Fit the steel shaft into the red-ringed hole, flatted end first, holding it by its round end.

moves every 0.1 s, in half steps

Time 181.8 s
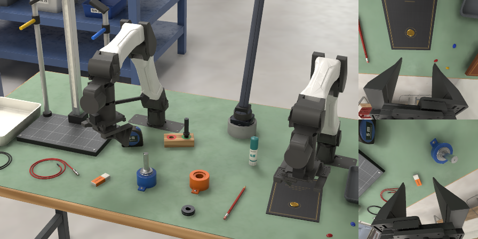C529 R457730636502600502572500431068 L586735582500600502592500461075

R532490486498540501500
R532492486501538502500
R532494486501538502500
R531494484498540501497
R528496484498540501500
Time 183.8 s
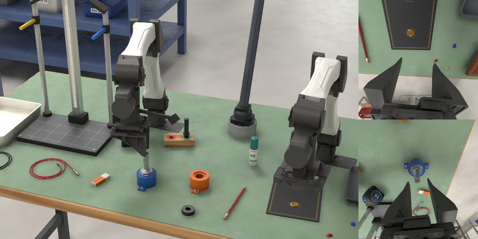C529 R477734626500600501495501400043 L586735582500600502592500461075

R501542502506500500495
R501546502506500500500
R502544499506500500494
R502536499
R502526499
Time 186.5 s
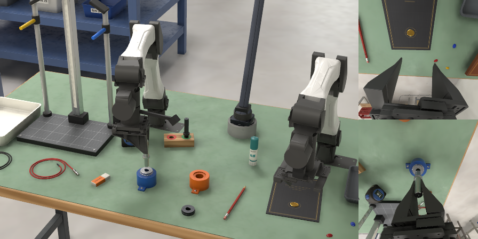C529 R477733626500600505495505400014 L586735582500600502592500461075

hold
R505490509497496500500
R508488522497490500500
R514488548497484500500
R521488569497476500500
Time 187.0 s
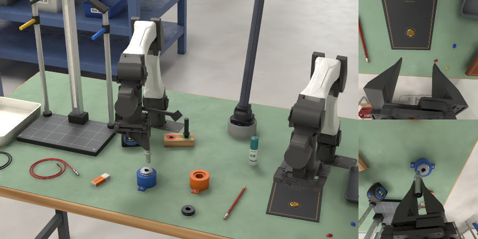C529 R478732632499600504502504400014 L586735582500600502592500461075

R526488588499470498500
R530492595499468498500
R531498599499468498500
R531502599499466498500
R529502601499466498500
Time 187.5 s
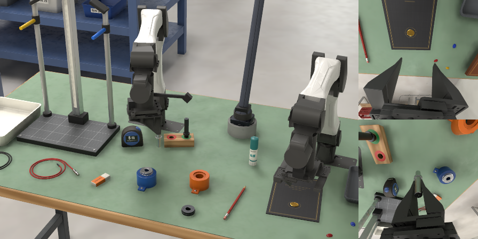C529 R486732656499600504530504405014 L586735582500600502592500461075

R531502602499466498500
R532502604499466498500
R531506602500468500500
R526514588500480500500
R521522569500492497500
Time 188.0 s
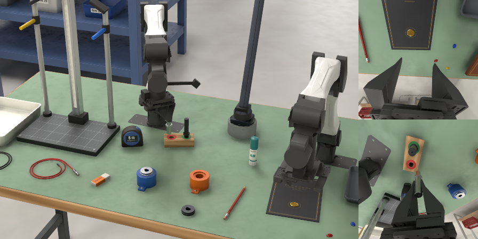C529 R493735679499600503551503414014 L586735582500600502592500461075

R514524545
R509522524
R505514506
R504508502
R503502500
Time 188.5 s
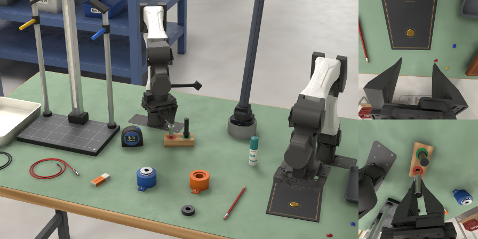C529 R494739683499600504551503414014 L586735582500600502592500461075

hold
hold
R502502499
R502504499
R503506500
R500508500500500497500
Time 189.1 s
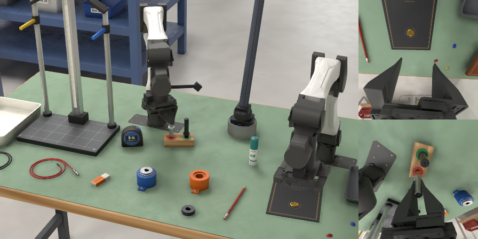C529 R494740683499600504552504414014 L586735582500600502592500461075

R500510500
R502512499
R503514500
R501518502
R500518500
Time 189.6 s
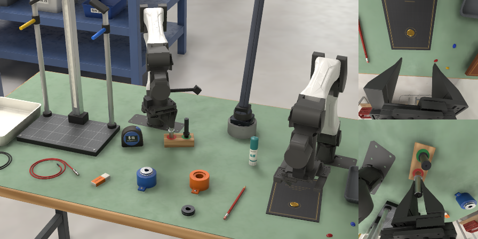C529 R494744683500600504551503414014 L586735582500600502592500461075

R502518499
R503514500
R501512502500500500500
hold
hold
R500508503500500500518
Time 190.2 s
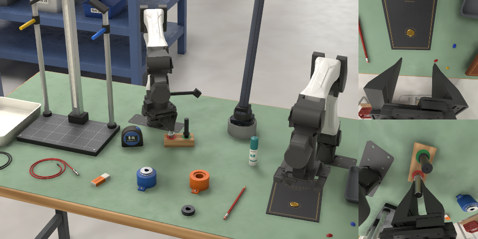C529 R494746683500600504552503414014 L586735582500600502592500461075

hold
hold
hold
R500502497
R500492497
R500480497
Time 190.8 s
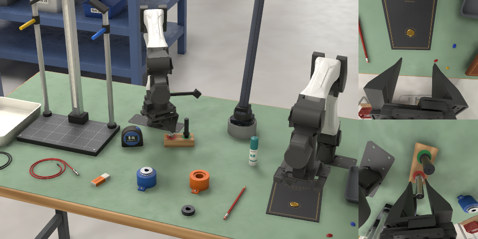C529 R494747684500600504552504414032 L586735582500600502592500461075

R500462497
R502444496498500501513
R500428497
R500420500497500500500
R501422502488500495500
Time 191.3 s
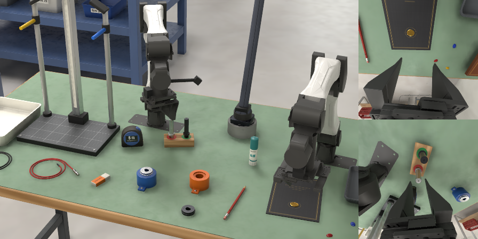C529 R494733683500600503551503414032 L586735582500600502592500461075

R504432499479500491500
R504450499477500491500
R502468499484500493500
R500484500492500496500
hold
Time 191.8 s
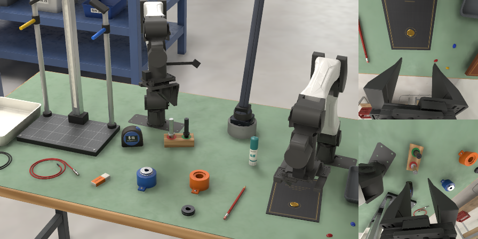C529 R494722683506599489551488415045 L586735582500600502592500461075

hold
hold
hold
hold
hold
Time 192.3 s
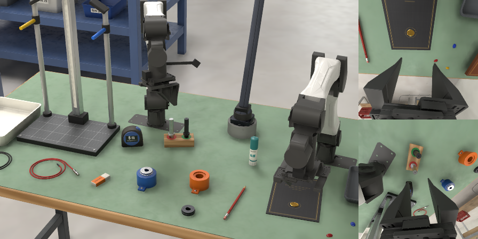C529 R494722683506599489551488415045 L586735582500600502592500461075

hold
hold
hold
hold
hold
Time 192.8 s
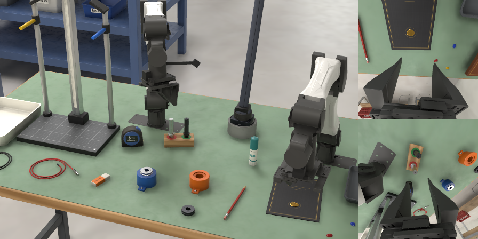C529 R494722683506599489551488415045 L586735582500600502592500461075

done
